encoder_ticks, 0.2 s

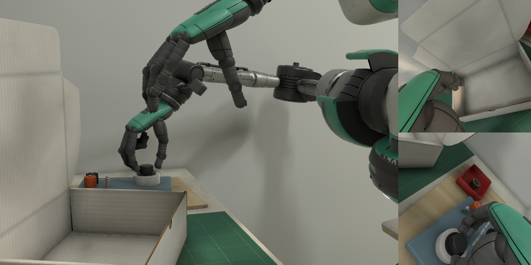R joints 137 86 -117 116 85 -60 16, 514 -335 77, 0 -1 -100, 96 27 0, 36, tips 15 21 124, 24 71 125, 6 72 125, -10 40 66, -21 39 60. L joints 126 36 -75 113 83 -100 75, 463 49 245, -1 0 -100, -100 0 1, 96, tips 15 12 123, 21 -106 124, 4 -106 125, -13 -107 122, -28 -104 102. Torso joints 171. Base. Camera 560 661 296, -16 -98 -15, -99 16 -1
3604,3025,721,3364,3016,1364,2229,36,15,21,124,24,71,125,6,72,125,-10,40,66,-21,39,60,3479,2457,1193,3331,2987,907,2901,96,15,12,123,21,-106,124,4,-106,125,-13,-107,122,-28,-104,102,171,0,0,2048

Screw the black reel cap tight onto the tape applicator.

3561,2996,745,3243,3291,1364,1764,36,15,21,124,25,72,125,6,73,126,-10,40,66,-21,39,60,3479,2456,1193,3331,2987,907,2900,96,15,12,123,21,-106,124,4,-106,125,-13,-107,122,-28,-104,102,171,0,0,2048
